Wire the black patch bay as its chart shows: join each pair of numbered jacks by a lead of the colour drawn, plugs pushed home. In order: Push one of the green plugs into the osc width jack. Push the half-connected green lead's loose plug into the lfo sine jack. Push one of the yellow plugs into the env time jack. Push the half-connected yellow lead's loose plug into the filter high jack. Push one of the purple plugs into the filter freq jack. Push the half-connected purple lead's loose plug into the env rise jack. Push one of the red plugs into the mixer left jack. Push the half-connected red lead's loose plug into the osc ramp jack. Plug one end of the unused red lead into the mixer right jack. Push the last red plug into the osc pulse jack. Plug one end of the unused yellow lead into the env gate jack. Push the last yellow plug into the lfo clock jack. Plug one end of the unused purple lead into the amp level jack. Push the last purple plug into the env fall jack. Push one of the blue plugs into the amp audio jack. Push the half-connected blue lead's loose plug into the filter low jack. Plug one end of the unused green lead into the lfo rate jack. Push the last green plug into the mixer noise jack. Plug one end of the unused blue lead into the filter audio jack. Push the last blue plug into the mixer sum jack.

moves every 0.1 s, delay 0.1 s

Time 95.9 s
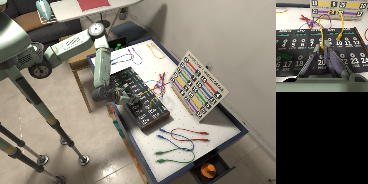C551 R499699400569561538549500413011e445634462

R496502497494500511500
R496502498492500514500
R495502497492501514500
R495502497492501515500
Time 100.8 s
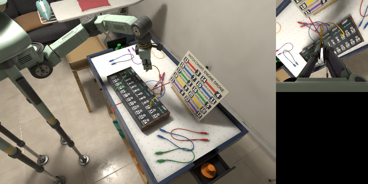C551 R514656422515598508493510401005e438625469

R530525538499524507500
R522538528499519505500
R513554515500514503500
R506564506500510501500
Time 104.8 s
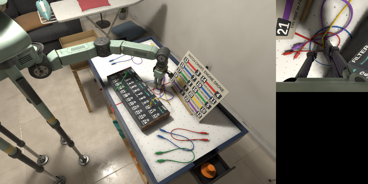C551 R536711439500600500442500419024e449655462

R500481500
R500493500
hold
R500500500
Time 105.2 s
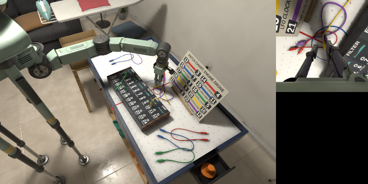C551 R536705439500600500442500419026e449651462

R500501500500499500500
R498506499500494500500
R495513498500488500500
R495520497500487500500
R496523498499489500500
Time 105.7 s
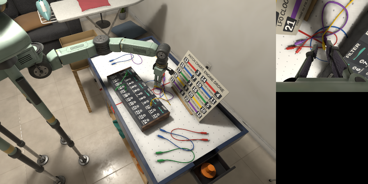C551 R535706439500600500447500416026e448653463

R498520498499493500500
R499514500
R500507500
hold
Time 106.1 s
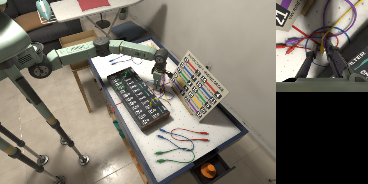C551 R534714437500600499458499409026e447657464

R501506502501500500481
hold
hold
hold
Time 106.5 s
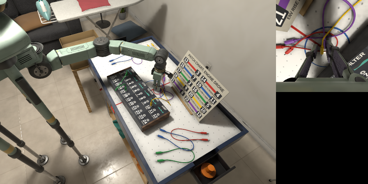C551 R534714437500600499458499409026e447657464

hold
hold
R501506503
hold
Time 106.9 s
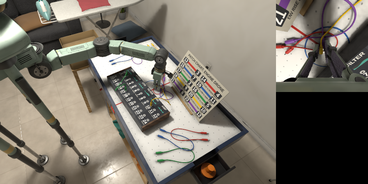C551 R534714437500600499459499409015e447657464

hold
hold
hold
hold
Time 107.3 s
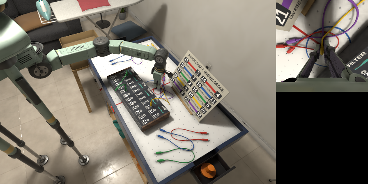C551 R534714438500600500459500409011e447656464

hold
R500500500
R500491500500500500500
R499474500500498498500
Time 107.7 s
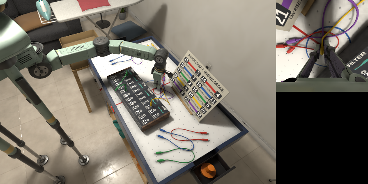C551 R534714438500600500459500409011e447656464

R498456500501497495500
R497443500501495491500
R497436500501493488500
R495433500500491486500e482474521
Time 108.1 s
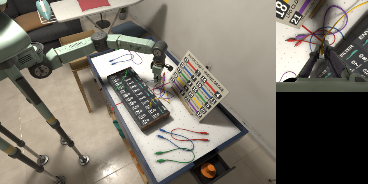C551 R533698438508600501463504407011e445648468

R494433499500490484500
R492438497500489483500
R490443494499489483500
R484456485498490485500
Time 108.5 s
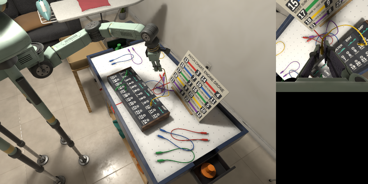C551 R531670437530595505478511403011e437637477

R478470476497490487500
R469484463497490488500
R463494455496491490500e494496505
R458500448496491490500e499497500
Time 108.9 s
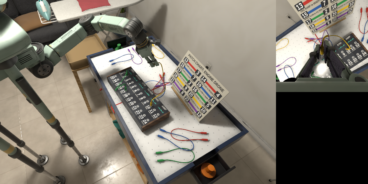C551 R522656428548588507495511401011e430631482

R458504449495490490500e503496495
R465512456495491490500e505497493
R471522463496493491500e508503493
R482537475497495491500
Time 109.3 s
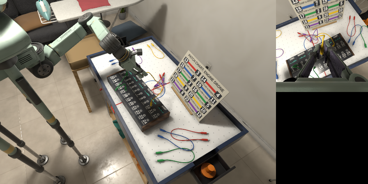C551 R505658407560580510510505401011e430629481

R491549485498497491500
R498557493499498493500
R502556498500499494500
R503551500500500496500
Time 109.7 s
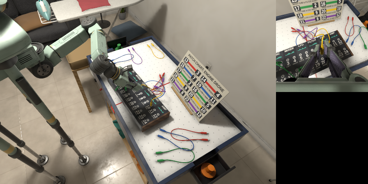C551 R501676400569572511515501401011e433636480

R502539500500500497500
R501525501
R501515500
R501506501
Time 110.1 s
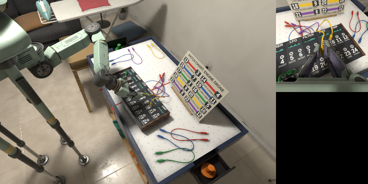C551 R502693400572568512516500401011e435644480

hold
hold
hold
R500504499
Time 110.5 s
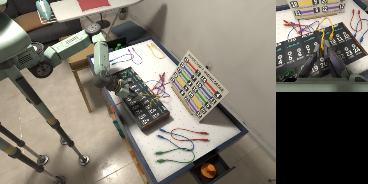C551 R502695400572569512516500401011e435645480

R498508498
R494507498
R490502499
R492502499
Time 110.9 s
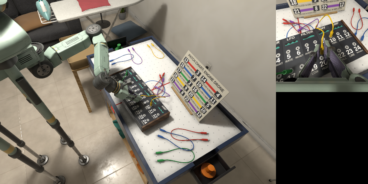C551 R500697400572568512516500401011e436646480

R496504499
R497505499
R496504500
R495504499499500505500
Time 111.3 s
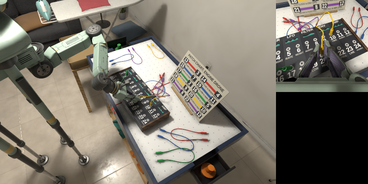C551 R498698399572568512516500401011e436647480

R496503499498500510500
R496502499498501513500
R496501499498501513500
R497499500498500513500
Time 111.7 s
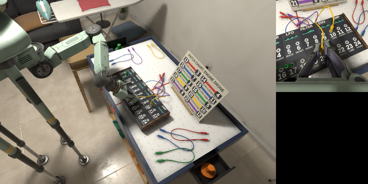C551 R497698399563577510515500401011e435647480

R498498500498500512500
R499498500498500511500
R499498500498500512500
R499498499498500512500
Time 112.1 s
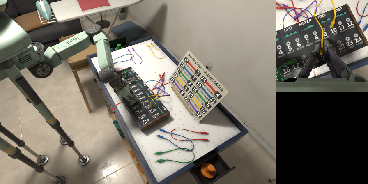C551 R496698399549587507516500401011e436646480

R499499499498500511500
R500500499499500507500
R500499500
hold
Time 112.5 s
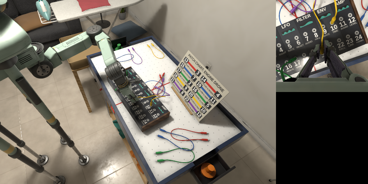C551 R496697399537593505515500401011e437647478

R500500501
hold
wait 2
R500501501
hold
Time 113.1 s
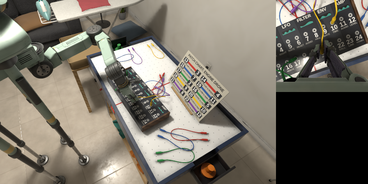C551 R496697399537593506516500401011e437646478

hold
hold
R501500500
hold
R499500499
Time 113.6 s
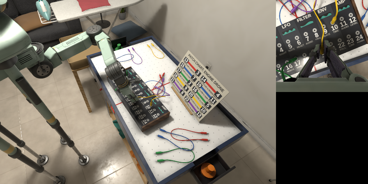C551 R496697399537593506516500401011e437647478

R497500499
hold
R501501501
R501503500
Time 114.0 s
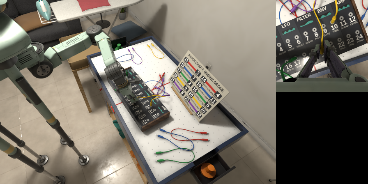C551 R496697399537593506516500401011e437647478

R501505500
R500505500
R500505500
hold
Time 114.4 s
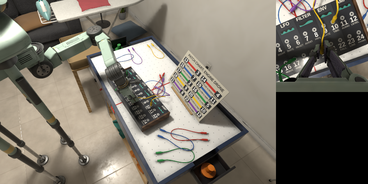C551 R496699399537593506516500401011e437647479

hold
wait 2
R500499500
R500498500
R500496500
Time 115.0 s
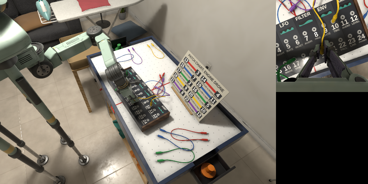C551 R496699399537593506515500401011e437648479

R500495500
hold
hold
hold
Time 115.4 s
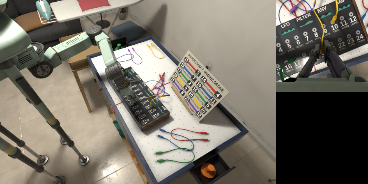C551 R496698399537593506516500401011e437647478

hold
hold
hold
R500499499
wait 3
R503496501501500494500
R507493502502500487500
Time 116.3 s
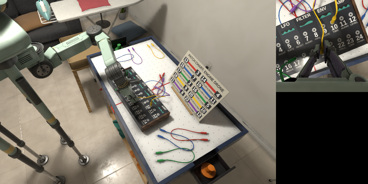C551 R496698399537593506516500401011e437647478

R508492502503500483500
R508494501503500483500
R508496501503500483500
R508498501502500483500
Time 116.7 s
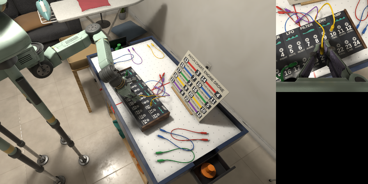C551 R499695399556583509516500401011e436644480

R507501502502500483500
R507503502502500484500
R504502501502500490500
hold
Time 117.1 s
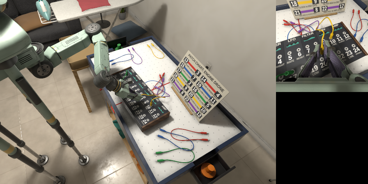C551 R502695400573567512516500401011e435645481

hold
hold
R500505499
R499509499
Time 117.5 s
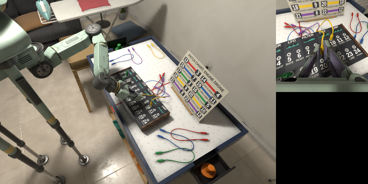C551 R502695400575564512516500401011e435645480

R494507498
R490503498
R491503498
R496505500
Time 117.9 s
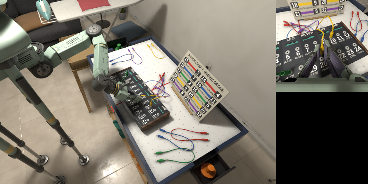C551 R500698399576564512516500401011e436647480

R496507500
R494508499
R494508499499500507500
R494508499498500514500
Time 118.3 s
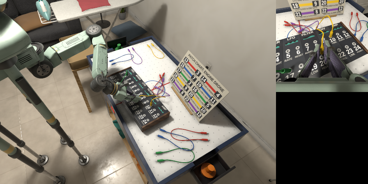C551 R499697399577562512516500401011e436647480

R495507500497500517500
R495506499498500516500
R495506499498500516500
R496505499498501516500
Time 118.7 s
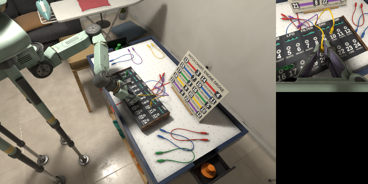C551 R498697399567573511516500401011e436646480

R497504499497501516500
R497504499497500516500
R497503499497500515500
R497503499498500514500
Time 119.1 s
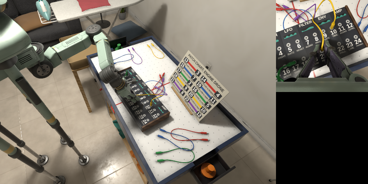C551 R497697399549587508516500401011e436646479

R498503499499500509500
hold
hold
R499503499
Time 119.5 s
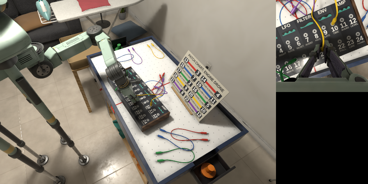C551 R497698399538592507516500401011e438647478

R500505500
R500508500
R500509499
R500510499
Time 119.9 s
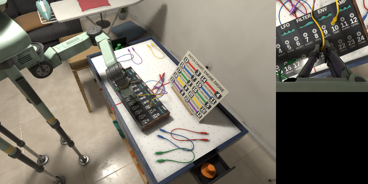C551 R497699399537592506516500401011e438647478

R500511499
R500513499
R500514499
R500513499
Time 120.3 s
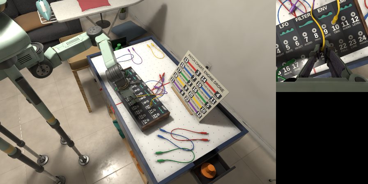C551 R497701399538592507516500401011e438648478

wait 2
R500506499
R500502499499501502510
R500501499499501502509
hold
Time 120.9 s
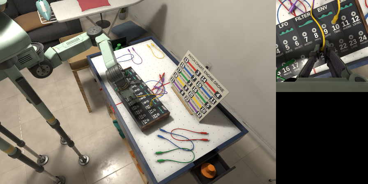C551 R497701399537593506516500401012e438648478

hold
hold
hold
R499496500
R497491500
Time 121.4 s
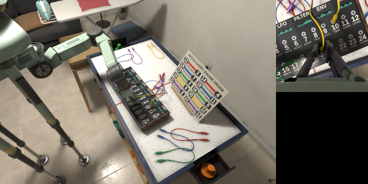C551 R497701399537593506515500401020e438648478

R494482499
R493473499500500500506
R493460499500501500500
R494450499501502501500
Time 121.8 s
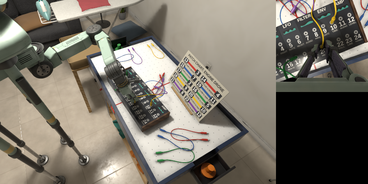C551 R495694399537593505515500401020e437645478

R497439500501504502500
R502437502501505502500
R510442509501508503500
R518454518502511504500
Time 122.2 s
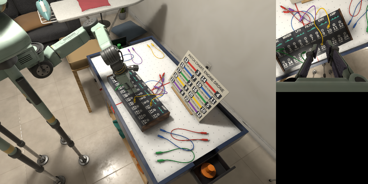C551 R494671399535593505510501401026e435633477

R530471530503515506500
R541483539503519507500
R548494546503522507500e506509497
R550500549502524507500
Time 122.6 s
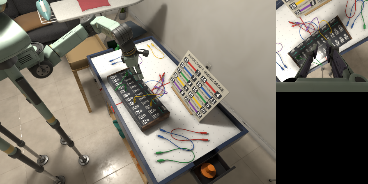C551 R505656410528596501489504401026e435628476

R550505549501524506500
R547510546501522505500
R538522537501519504500
R529536528501515503500
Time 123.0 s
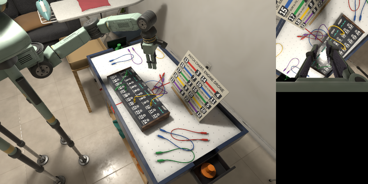C551 R525657429518598494457502410026e439632471

R517553517501511502500
R509564508501507501500
R503568502501505500500
R501565501500503500500
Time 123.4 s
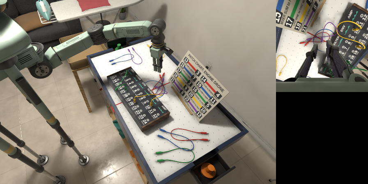C551 R533676437512599492442500418026e443641470

R500556500500502500500
R500541500500501500500e499526504
R500527499500501500500e499518502
R500516500
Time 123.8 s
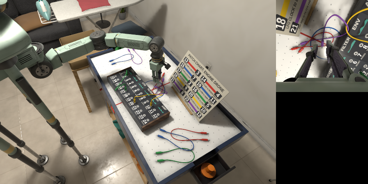C551 R533699438511599492439500420026e442653473

R500507500
hold
hold
hold
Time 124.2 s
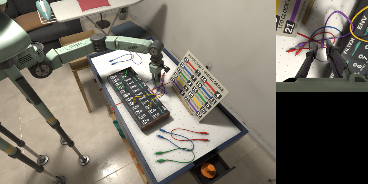C551 R533704438511599491439500421026e442656473

R501507499500503500500
R501514498500505500500
R502521497500505500500
R502523497500504500500
R502519497
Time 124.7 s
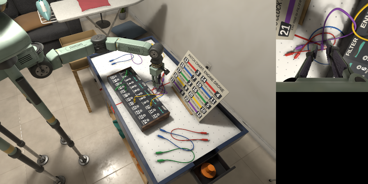C551 R533709437511599491435500424026e442658473

R502514499
R501507500
hold
hold
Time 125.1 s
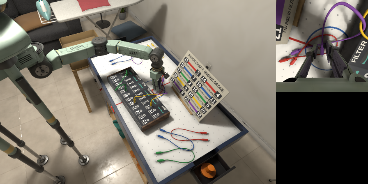C551 R534715436510599491434500425026e443661472

R500501500500500500481
hold
hold
hold
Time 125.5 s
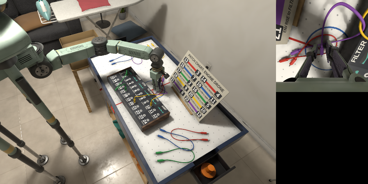C551 R534715436510599490434500425022e443661472

R500501501
hold
hold
hold
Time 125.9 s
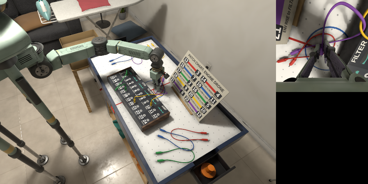C551 R534715436510599491434500425011e442661472

hold
hold
R500496500
R500490500
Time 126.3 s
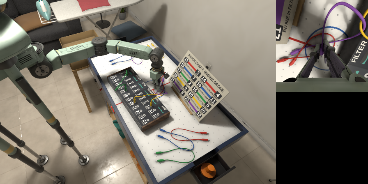C551 R534715436510599491434500425010e442661472

R500481500
R500473500
R500464499
R500456498500499499500
